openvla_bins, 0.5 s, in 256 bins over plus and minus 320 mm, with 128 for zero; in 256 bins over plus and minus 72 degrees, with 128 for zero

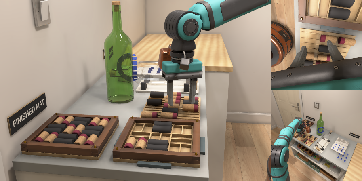R 139 30 956, 3 95 31, -98 8 -16, 56. Camera 405, -3 -95 -32

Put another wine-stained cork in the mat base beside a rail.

139 129 144 129 152 136 130
